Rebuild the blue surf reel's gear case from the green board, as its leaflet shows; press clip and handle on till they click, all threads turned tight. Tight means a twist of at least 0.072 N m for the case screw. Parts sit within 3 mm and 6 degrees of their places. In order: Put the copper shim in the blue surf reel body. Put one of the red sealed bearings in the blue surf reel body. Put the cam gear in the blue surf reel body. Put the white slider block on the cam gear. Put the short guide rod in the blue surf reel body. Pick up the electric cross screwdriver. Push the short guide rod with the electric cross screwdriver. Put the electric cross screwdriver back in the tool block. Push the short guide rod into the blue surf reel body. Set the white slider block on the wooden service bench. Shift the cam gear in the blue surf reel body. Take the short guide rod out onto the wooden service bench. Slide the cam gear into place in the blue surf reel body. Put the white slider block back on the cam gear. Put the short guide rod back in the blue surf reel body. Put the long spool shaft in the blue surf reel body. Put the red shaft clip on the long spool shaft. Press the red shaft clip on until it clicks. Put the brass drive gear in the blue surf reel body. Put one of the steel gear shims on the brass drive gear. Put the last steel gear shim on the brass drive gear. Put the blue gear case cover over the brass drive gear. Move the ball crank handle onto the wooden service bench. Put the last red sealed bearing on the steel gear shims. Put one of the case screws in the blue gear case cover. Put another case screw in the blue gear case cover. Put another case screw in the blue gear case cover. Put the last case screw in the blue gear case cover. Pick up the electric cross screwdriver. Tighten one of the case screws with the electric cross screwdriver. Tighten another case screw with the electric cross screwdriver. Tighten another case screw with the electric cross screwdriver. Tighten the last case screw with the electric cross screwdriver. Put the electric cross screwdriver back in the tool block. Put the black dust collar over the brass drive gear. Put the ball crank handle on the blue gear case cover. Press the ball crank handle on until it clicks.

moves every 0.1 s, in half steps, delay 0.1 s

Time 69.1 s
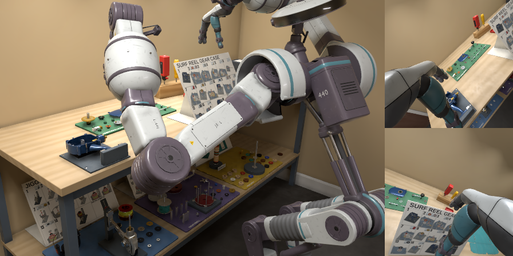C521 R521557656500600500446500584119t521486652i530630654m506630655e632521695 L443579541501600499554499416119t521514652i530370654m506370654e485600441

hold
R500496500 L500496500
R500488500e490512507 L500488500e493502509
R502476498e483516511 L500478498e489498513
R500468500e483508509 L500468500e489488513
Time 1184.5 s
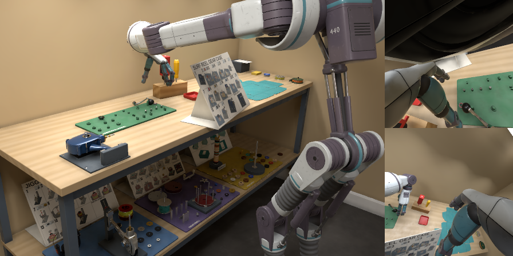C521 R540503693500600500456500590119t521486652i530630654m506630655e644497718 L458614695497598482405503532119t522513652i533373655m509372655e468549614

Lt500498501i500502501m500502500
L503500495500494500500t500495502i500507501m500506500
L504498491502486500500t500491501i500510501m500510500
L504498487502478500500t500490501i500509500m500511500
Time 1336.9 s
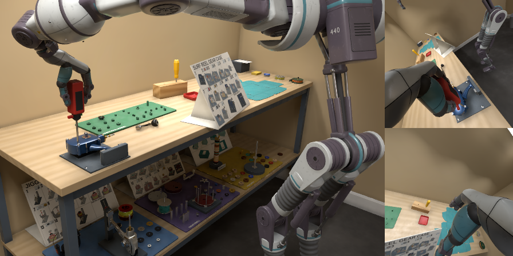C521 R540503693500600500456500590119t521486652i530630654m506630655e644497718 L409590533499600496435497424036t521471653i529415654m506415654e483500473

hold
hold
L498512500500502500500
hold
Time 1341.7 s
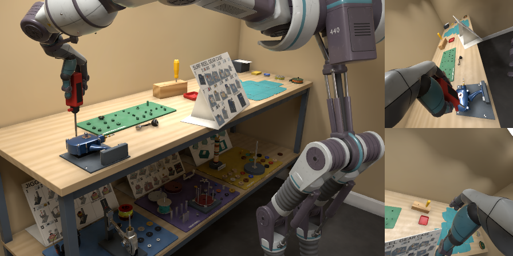C521 R540503693500600500456500590119t521486652i530630654m506630655e644497718 L409582534500600497477497403036t514471652i530416654m506413655e493494465

L526478585500496500500
L529482596500496500500t508467490i499521493
L531486600500496500500
L531488600502496500500
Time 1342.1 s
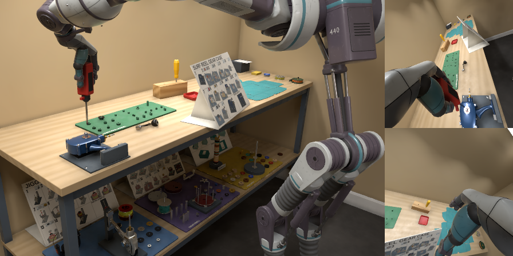C521 R540503693500600500456500590119t521486652i530630654m506630655e644497718 L414578553500600496480496402036t516471653i530416655m506413655e491491467

L531490600502494500500
L531492600502494500500t507466490
L532492604502494500500e470494532
L533490606502494500500
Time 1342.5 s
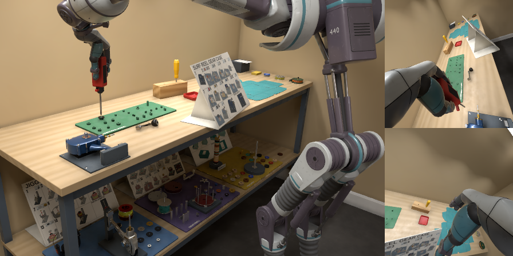C521 R540503693500600500456500590119t521486652i530630654m506630655e644497718 L422576577501600496485496401036t518471653i530416655m506414654e484490474

L532492604502494500500
L531494598502494502500t507466489
L531494596502492502500
L531494598502492500500
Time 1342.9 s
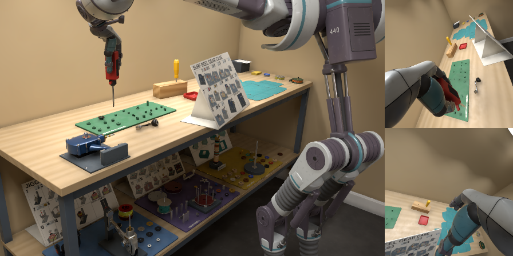C521 R540503693500600500456500590119t521486652i530630654m506630655e644497718 L428576596501600496489496401036t519471653i530416655m506415654e479491480

L531494600502492500500
L532496604502492502500
L532496604502490502500
L528496590502492500500
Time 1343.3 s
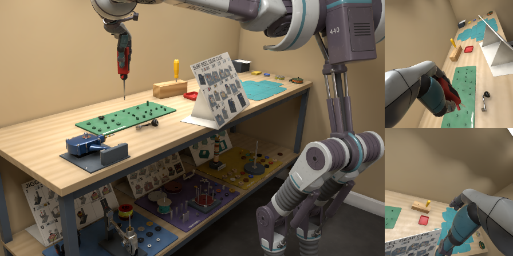C521 R540503693500600500456500590119t521486652i530630654m506630655e644497718 L434575618501600496495496400036t520471653i530415655m506415654e470496490

L516496552
hold
hold
hold
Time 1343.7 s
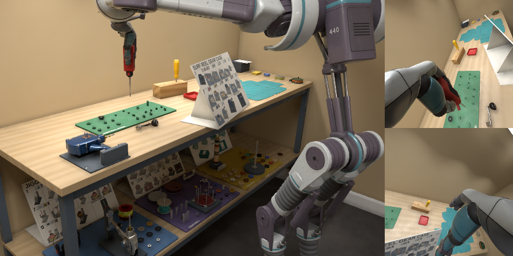C521 R540503693500600500456500590119t521486652i530630654m506630655e644497718 L437575628502600496498496400036t520471653i530415655m506415654e465502497

L502498498500498500500
L500498502
L508498529500498500500t506466489
L519498566500494500500
